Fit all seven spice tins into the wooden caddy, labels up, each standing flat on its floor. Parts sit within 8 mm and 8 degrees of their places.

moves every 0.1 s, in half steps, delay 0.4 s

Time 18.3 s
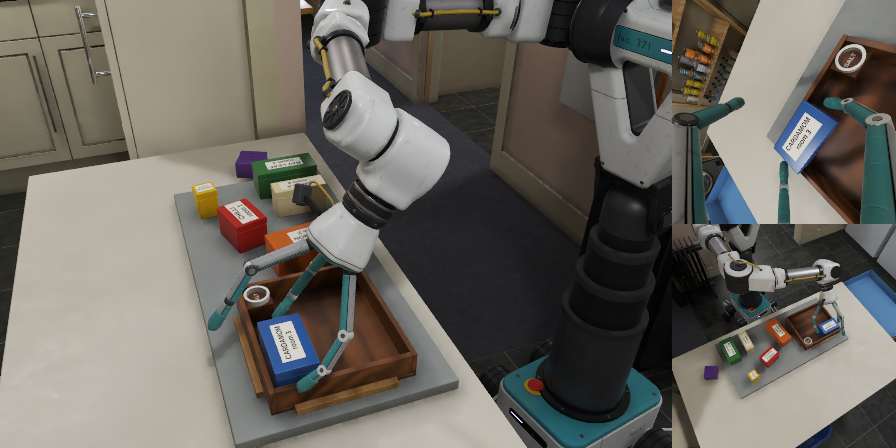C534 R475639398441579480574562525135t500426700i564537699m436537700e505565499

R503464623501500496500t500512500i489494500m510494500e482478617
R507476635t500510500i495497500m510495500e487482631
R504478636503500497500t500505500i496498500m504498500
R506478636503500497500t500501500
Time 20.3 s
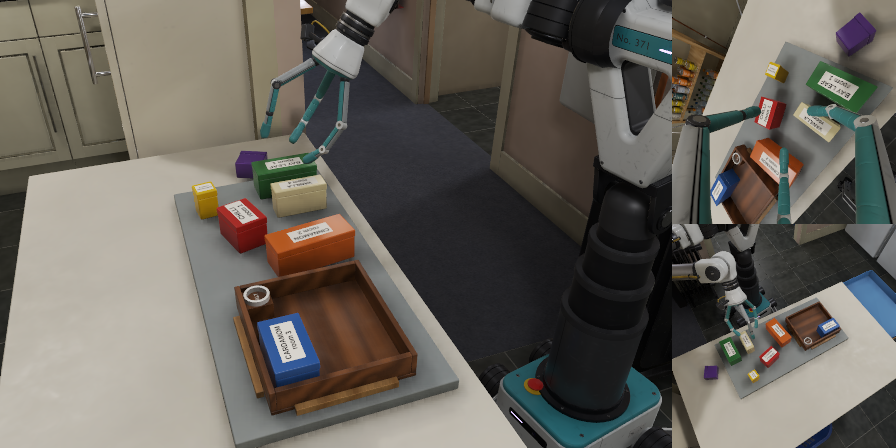C534 R476620502448584482579555528081t500453700i541523699m460523700e529566599

R502496544
R504496524
hold
hold
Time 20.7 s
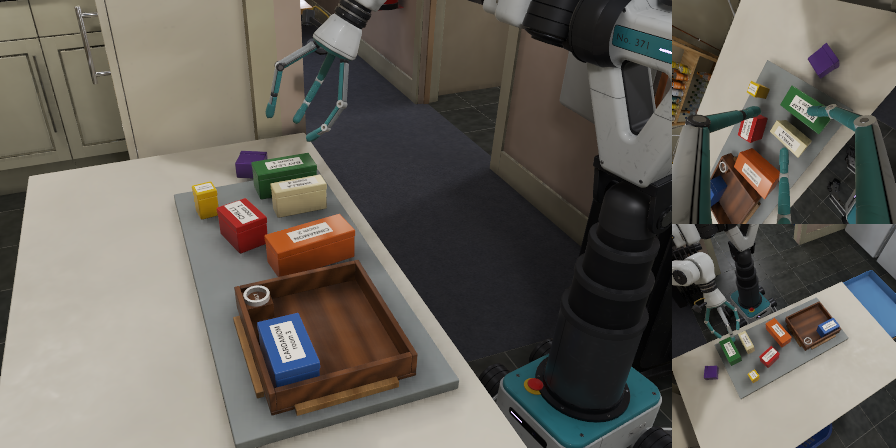C534 R477620521450585483580553529081t500453700i541523699m460523700e545573612

hold
hold
R495514496
R485532494
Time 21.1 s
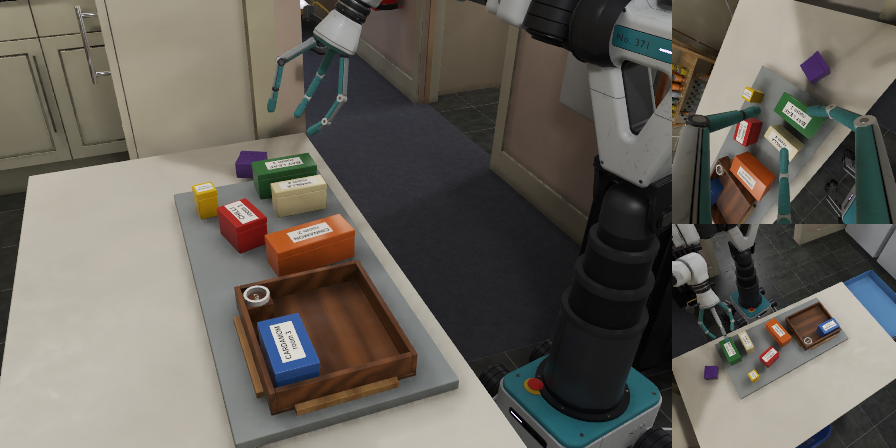C534 R477620525450585483580553529081t500453700i541523699m460523700e551575616

R474556491498502499500
R468568489
R467570491498500499500
R473564493498500499500
R481558495
R487550494
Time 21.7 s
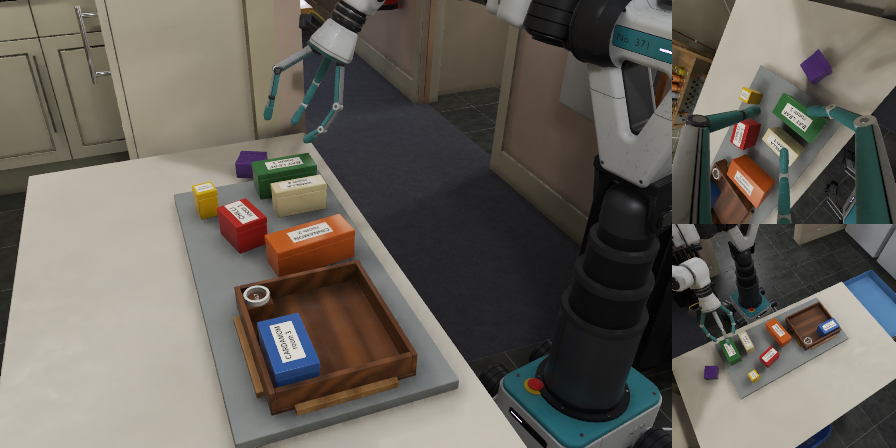C534 R474625524450585483580553529081t500453700i541523699m460523700e550575615

R493540496
R495528496
R499514498
hold
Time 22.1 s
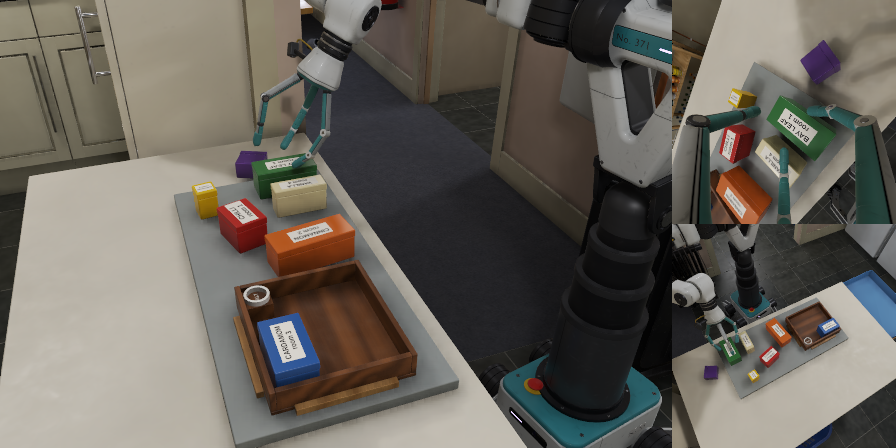C534 R469637523451585483580552528081t500453700i541523699m460523700e547575614

hold
hold
R504498499t500503500i498499500m502498500
R504500499t500508500i493496500m507496500
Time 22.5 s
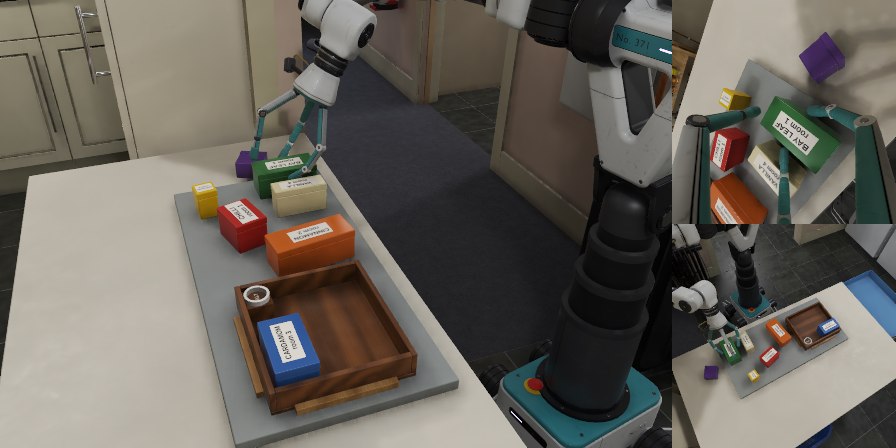C534 R467643523450585483580553528081t500453700i541523699m460523700e546575613

R506500500t500512500i490494500m510494500
Rt500512500i490494500m511494500
R506498500t500501499i498499499m502499499
Rt500501498i493497498m506497498
R506498500t500501499i491497498m508496498
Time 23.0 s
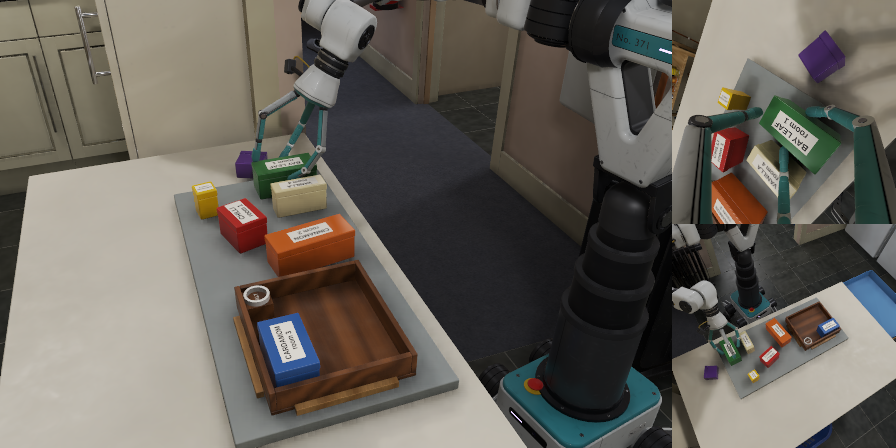C534 R467644523450585483580553528071t500459700i537521699m464521700e546575613

Rt500508499i488494498m512494498
R504498499
hold
Rt500501500
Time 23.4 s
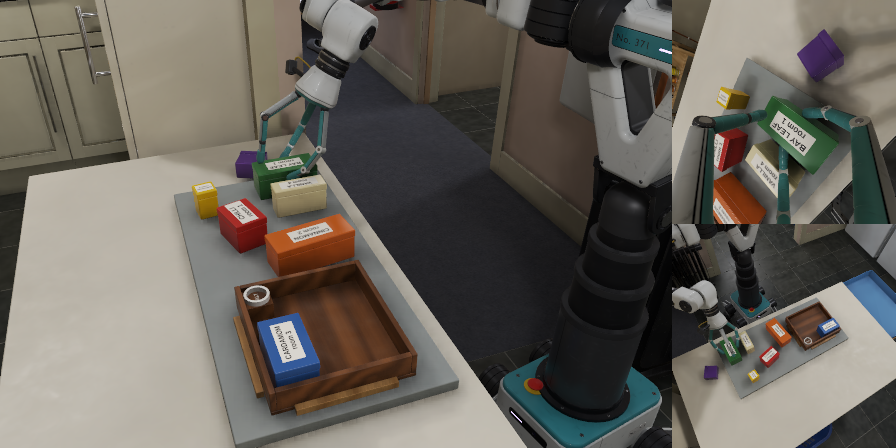C534 R468644523450585483580553528062t500465698i534518699m467518699e546575613

hold
hold
hold
hold
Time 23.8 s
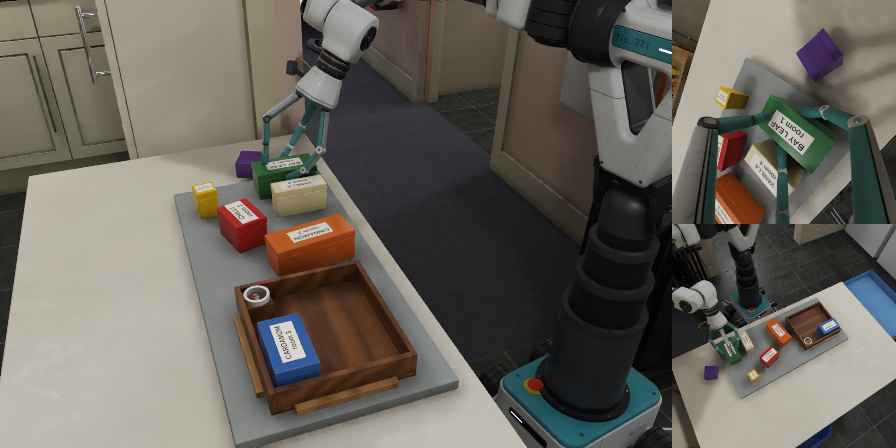C534 R468644523450585483580553528055t500472698i534516699m467515699e547575613

R502494499
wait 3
R504476499
R504452499
R505418495
R507400483
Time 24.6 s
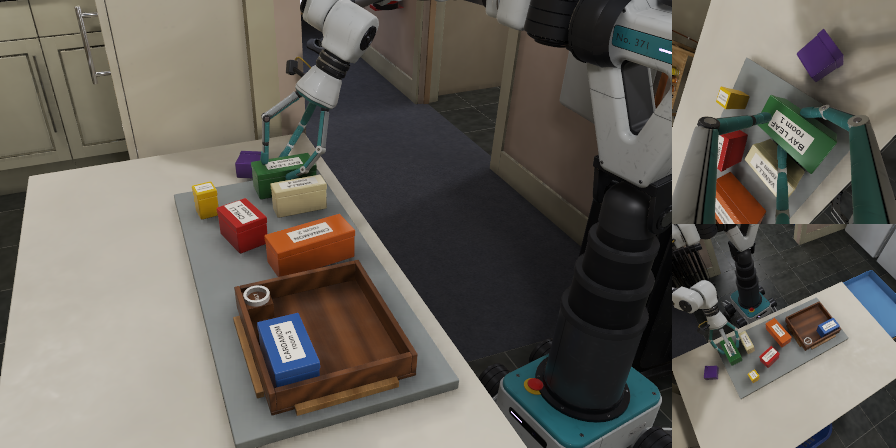C534 R468644523450585483580553528055t500472698i534516699m467515699e547575613

R516410448
R527436410
R534464383
R538480369
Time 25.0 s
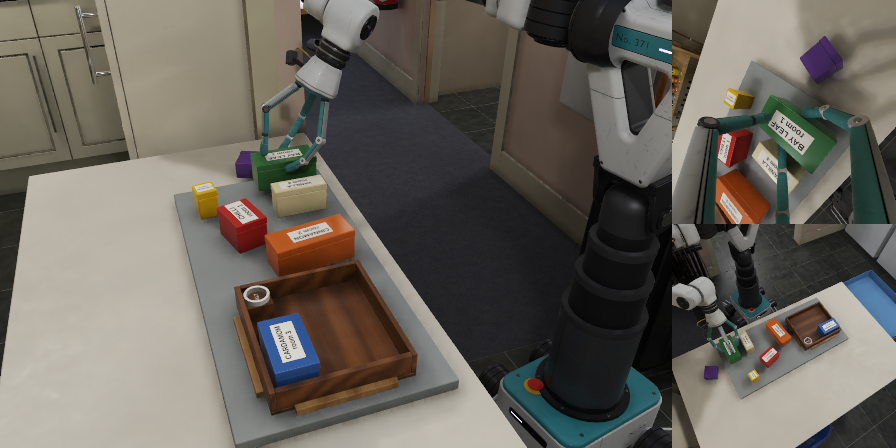C534 R468637523450585483580553528055t500472698i534516699m467515699e547574613

R539488367
R540492368
R540492368
R540490368
